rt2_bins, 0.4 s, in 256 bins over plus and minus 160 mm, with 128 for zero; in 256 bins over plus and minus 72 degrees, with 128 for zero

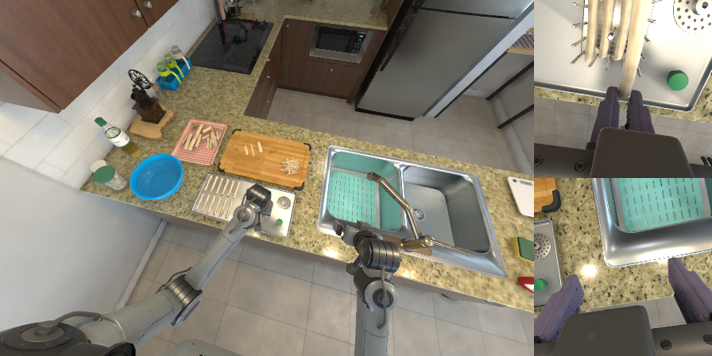R 428 -231 1161, 50 0 -87, 0 -100 0, 94. L 437 101 1028, 3 0 -100, 1 -100 0, 13. Base. Head 15 63. Camera 221 16 1814, 44 12 -89, 26 -97 0

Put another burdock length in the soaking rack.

0 128 128 128 128 128 128 0 126 125 128 128 129 128 225 128 128 128 128 128
